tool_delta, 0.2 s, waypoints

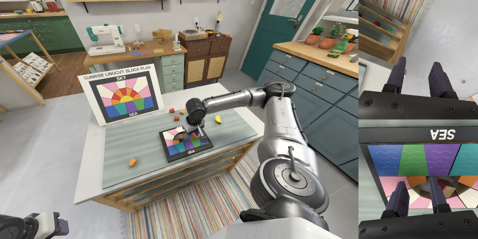R 68 512 368, 0 100 0, -87 0 -50, 37. L -378 501 -14, -1 100 0, -77 -1 -64, 42. Base. Head -60 47. Camera 1321, 0 74 68, 100 0 0

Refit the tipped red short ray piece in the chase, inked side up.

R491515487500500515500 L499500500 B500500500 E501500
